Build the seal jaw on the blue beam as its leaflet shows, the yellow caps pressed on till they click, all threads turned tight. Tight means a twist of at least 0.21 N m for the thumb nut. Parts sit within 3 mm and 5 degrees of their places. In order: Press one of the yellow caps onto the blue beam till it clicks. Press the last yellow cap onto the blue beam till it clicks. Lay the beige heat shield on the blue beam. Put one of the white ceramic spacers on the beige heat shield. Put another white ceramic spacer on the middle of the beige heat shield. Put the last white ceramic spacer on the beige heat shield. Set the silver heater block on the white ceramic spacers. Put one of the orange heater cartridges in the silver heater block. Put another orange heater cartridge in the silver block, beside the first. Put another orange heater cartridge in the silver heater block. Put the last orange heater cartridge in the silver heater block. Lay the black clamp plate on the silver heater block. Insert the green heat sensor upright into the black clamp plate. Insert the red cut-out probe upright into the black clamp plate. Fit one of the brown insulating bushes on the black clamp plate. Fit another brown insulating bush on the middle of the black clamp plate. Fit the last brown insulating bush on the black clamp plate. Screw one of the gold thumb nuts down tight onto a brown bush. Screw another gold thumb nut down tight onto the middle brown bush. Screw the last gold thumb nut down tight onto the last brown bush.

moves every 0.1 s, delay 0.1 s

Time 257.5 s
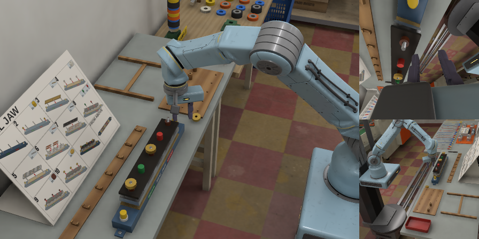C541 R498723505504599490596499528035e552635461

R516508521498453499500
R515509521498452498500
R515509520499453498500
R515510521499453498500
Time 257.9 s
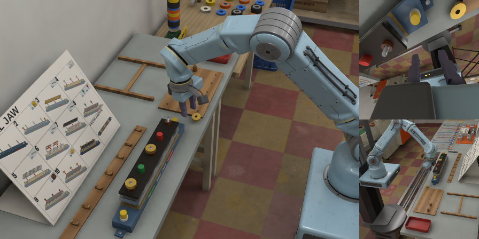C541 R505727514513599492554499584035e553634473

R515510522500452498500
R514512521500453498500e503500513
R514512520500453498500
R514513520501453498500
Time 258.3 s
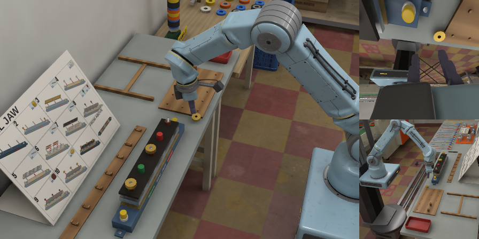C541 R511732523518598503485500599035e555634481

R513514521501453498500
R511516519502453498500
R510518517502454499500
R507517512501462499500
